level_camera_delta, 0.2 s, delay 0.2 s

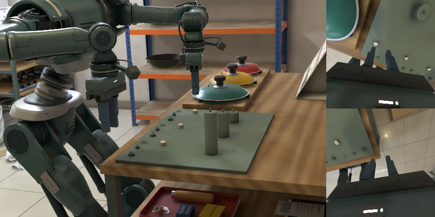R -147 349 1103, 0 100 -1, -39 -1 -92, 30. L 82 368 1483, 0 100 0, -10 0 -99, 30. Base. Camera 461, -2 28 96, 100 6 0

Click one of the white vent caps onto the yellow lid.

R500500500500500500500 L459526407499521500500
